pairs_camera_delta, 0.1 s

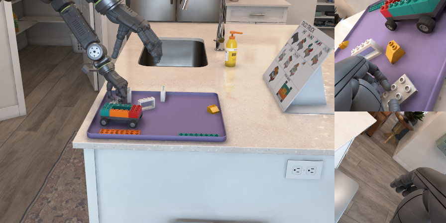R -70 -125 919, -1 92 39, 99 7 -13, 81, tips 13 -10 103, 18 89 104, 3 90 105, -11 90 102, -24 88 86. L -190 -36 1544, -1 92 40, -86 -22 47, 7, tips 15 -25 90, 15 -53 91, 6 -37 56, -8 -35 50, -18 -34 45. Base. Camera 588, 1 -92 -40

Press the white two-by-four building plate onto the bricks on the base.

R: position x=+0 y=+0 z=+0 | L: position x=+0 y=-4 z=-2 grip=-2 thumb thumb_x=+0 thumb_y=-2 thumb_z=-1 index index_x=+0 index_y=+2 index_z=+0 middle middle_x=+0 middle_y=+0 middle_z=+1 ring ring_x=+0 ring_y=+0 ring_z=+1 little little_x=+0 little_y=+0 little_z=+1 | base forward=+0 left=+0 turn_left=+0.0
